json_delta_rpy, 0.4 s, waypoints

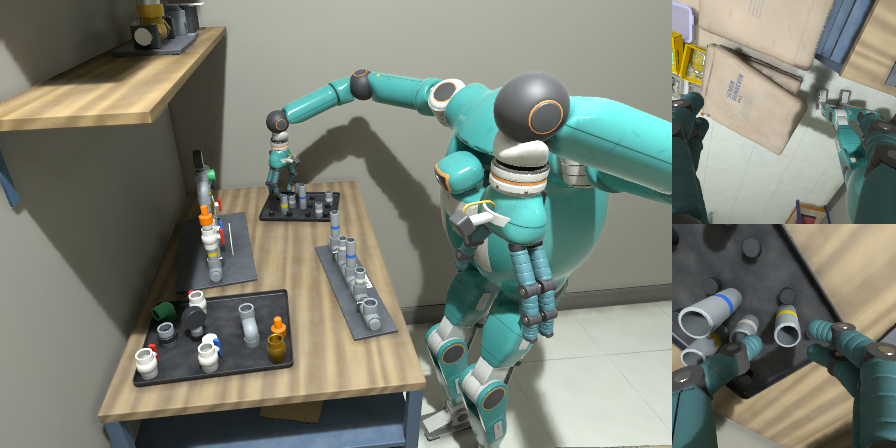R 445 -545 90, 0 0 -100, 87 50 0, 37, tips 0 -27 145, 12 27 146, -12 27 146. L 427 467 378, 0 0 -100, 0 -100 0, 126, tips 0 75 145, 12 -74 147, -12 -74 147. Base. Camera 782 833 745, -31 -82 -49, -93 37 -3

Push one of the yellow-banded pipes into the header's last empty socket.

{"right": {"position": {"x": 0.7, "y": 1.6, "z": -18.2}, "rotation": {"roll": 0.0, "pitch": -0.1, "yaw": 0.0}, "thumb": {"thumb_x": 0.0, "thumb_y": 0.2, "thumb_z": 0.1}, "index": {"index_x": 0.0, "index_y": 0.7, "index_z": 0.0}, "middle": {"middle_x": 0.0, "middle_y": 0.1, "middle_z": -0.1}}, "left": {"position": {"x": 0.2, "y": -0.1, "z": -0.2}}, "base": {"forward": -0.1, "left": 0.0, "turn_left": 0.0}}
